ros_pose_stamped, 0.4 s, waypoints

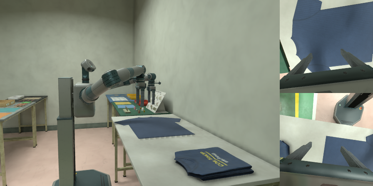R 464 -386 283, 0 0 -100, 1 100 0, 127. L 687 19 224, 0 0 -100, 0 -100 0, 124. Base. Camera 97 -1785 520, 25 96 -11, 97 -25 1
right_pose: {position: {x: 0.4639, y: -0.3856, z: 0.2828}, orientation: {x: -0.003, y: -1.000, z: -0.001, w: 0.001}}
right_gripper: {position: 0.1267}
left_pose: {position: {x: 0.6867, y: 0.0185, z: 0.2245}, orientation: {x: -1.000, y: -0.002, z: 0.001, w: 0.001}}
left_gripper: {position: 0.1240}
base: {forward: 0.0000, left: 0.0000, turn_left: 0.000}

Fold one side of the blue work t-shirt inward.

right_pose: {position: {x: 0.4657, y: -0.3850, z: 0.2715}, orientation: {x: -0.094, y: -0.996, z: -0.002, w: 0.002}}
right_gripper: {position: 0.1150}
left_pose: {position: {x: 0.6366, y: 0.0330, z: 0.2204}, orientation: {x: -0.999, y: -0.034, z: 0.001, w: 0.003}}
left_gripper: {position: 0.1140}
